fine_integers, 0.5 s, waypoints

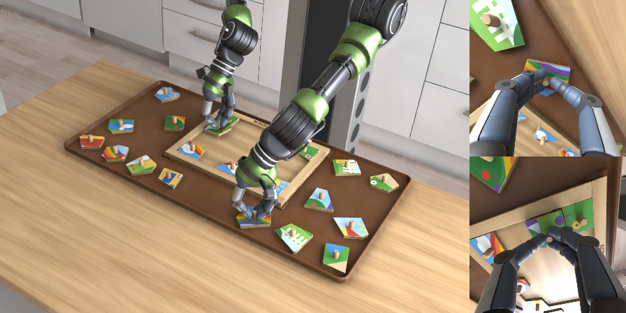R 288 -127 46, -3 1 -100, -97 24 3, 2, tips 0 -11 145, 12 9 147, -12 7 147. L 526 126 34, 0 0 -100, 72 -69 0, 5, tips 0 12 145, 12 -10 147, -12 -11 146. Base. Camera 1420 594 963, -68 -40 -61, -53 85 4
28804,-12728,4581,19278,-24599,-348,173,0,-1085,14501,1152,865,14668,-1151,731,14670,52612,12555,3358,-28890,-12291,62,520,0,1179,14522,1151,-1010,14683,-1151,-1091,14647,0,0,0

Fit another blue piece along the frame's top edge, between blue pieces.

28653,-12850,3921,19280,-24601,-338,0,0,-932,14440,1152,699,14596,-1151,608,14613,52597,12557,4106,-28897,-12293,46,0,0,865,14465,1151,-705,14624,-1152,-884,14567,-4,1,0
